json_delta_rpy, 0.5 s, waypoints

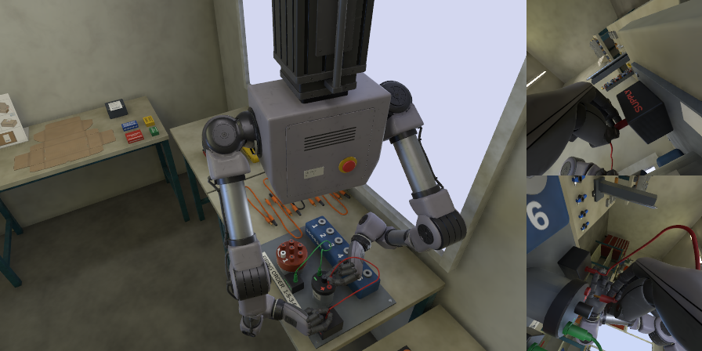R -89 -40 978, 5 93 -36, -100 6 2, 5, tips 15 36 124, 21 58 126, 5 54 125, -12 43 56, -28 40 51. L -168 8 908, 7 -99 -7, 100 7 -1, 2, tips 8 -38 124, 21 -56 126, 5 -55 125, -12 -43 56, -28 -40 51. Base. Camera -693 306 1983, 75 -18 -64, -28 -96 -6

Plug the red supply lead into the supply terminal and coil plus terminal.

{"right": {"position": {"x": 0.9, "y": 0.3, "z": -3.2}, "rotation": {"roll": -6.5, "pitch": 1.8, "yaw": -0.1}, "grip": 0.00, "thumb": {"thumb_x": 1.0, "thumb_y": 9.5, "thumb_z": -3.0}, "index": {"index_x": 0.0, "index_y": -5.9, "index_z": -2.0}, "middle": {"middle_x": 0.0, "middle_y": -4.7, "middle_z": -1.9}, "ring": {"ring_x": 0.2, "ring_y": -0.9, "ring_z": 0.5}, "little": {"little_x": 0.4, "little_y": -0.7, "little_z": 0.7}}, "left": {"position": {"x": 3.2, "y": 0.1, "z": -5.4}, "rotation": {"roll": 0.7, "pitch": -0.3, "yaw": 0.2}, "grip": 0.00, "thumb": {"thumb_x": 12.2, "thumb_y": -37.4, "thumb_z": -19.6}, "index": {"index_x": -2.0, "index_y": 19.9, "index_z": -9.1}, "middle": {"middle_x": 0.0, "middle_y": 18.3, "middle_z": -10.4}, "ring": {"ring_x": 0.1, "ring_y": -0.1, "ring_z": 0.0}, "little": {"little_x": 0.6, "little_y": 1.6, "little_z": 1.5}}, "base": {"forward": 0.0, "left": -0.1, "turn_left": 0.0}}
